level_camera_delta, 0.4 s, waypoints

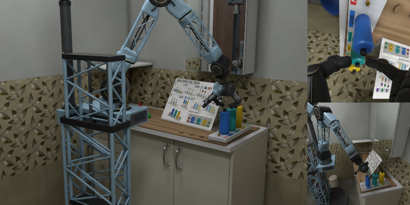R 404 438 1991, 24 86 45, -88 -1 48, 29, tips 0 -27 158, 30 125 157, 0 25 160, -30 123 159. Base. Camera 1493, 0 20 98, 100 0 0

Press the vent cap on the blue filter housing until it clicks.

R508499495488500506501t500500500i500500501m500501500r500502498
